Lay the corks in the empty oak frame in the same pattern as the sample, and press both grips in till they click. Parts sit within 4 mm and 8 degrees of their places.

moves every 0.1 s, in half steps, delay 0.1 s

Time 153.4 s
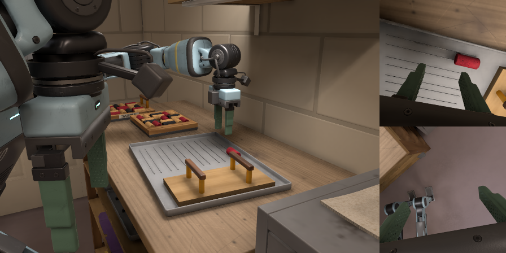C517 R472547324499600500502500400110e423522274 L527573472499600500537500407054e463524514

L527514458
L516516477
L509512491
hold
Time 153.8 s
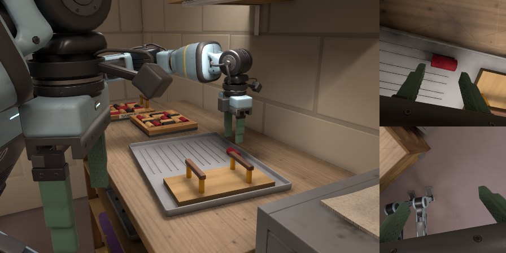C517 R472547324499600500502500400110e423522274 L531576466499600500536500407054e466525507

hold
hold
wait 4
L499518502500500500506
L497538500500502500500
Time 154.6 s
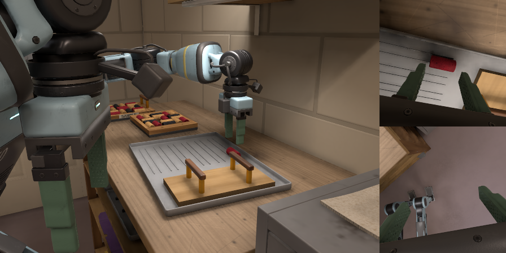C517 R472547324499600500502500400110e423522274 L531577466500600500536500407055e466526507

L498544499
L501534498
L500518500
hold
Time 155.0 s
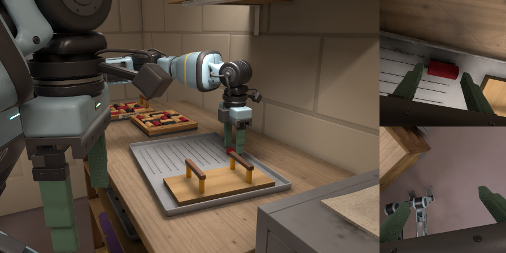C517 R472547324499600500502500400110e423522274 L531584466500600500535500406060e466529507

hold
hold
L500500500500500500484
hold
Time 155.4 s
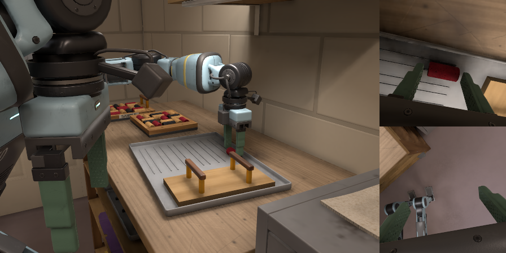C517 R472547324499600500502500400110e423522274 L531585466500600500535500406058e466530507

hold
hold
L500496500
L500480500
L497458505
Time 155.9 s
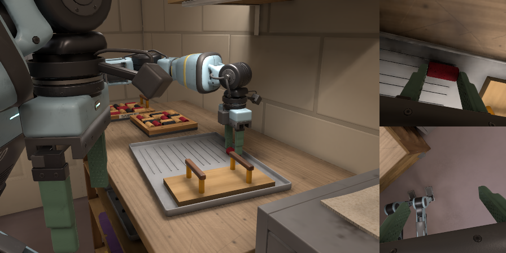C517 R472547324499600500502500400110e423522274 L531584466500600500535500406048e466529507

L479446526
L460446553e469466561
L445462574500498500500
L438480583499496502500
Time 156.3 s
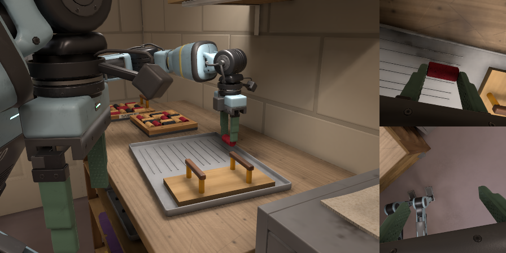C517 R472547324499600500502500400110e423522274 L526575471500600500535500406048e462524514

L434494588499496502500
L434498588499496502500
L433498587
L434498586500496500500
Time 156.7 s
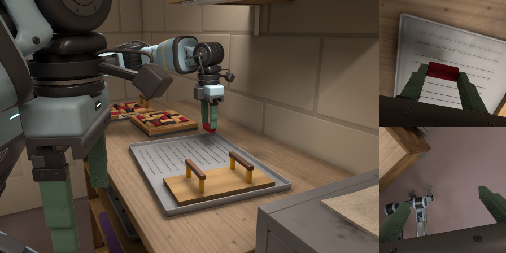C517 R472547324499600500502500400110e423522274 L513572490500600500538500407048e449524534

L436500587
L434500588502496501500
L434500588e418504552
L434500588499496502500e414504544
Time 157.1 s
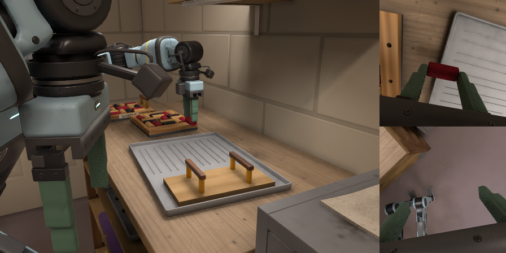C517 R472547324499600500502500400110e423522274 L498572509501600500540500408048e432526548

L434500588499496502500
L434500588
L436500587502498501500
L437502585502496501500
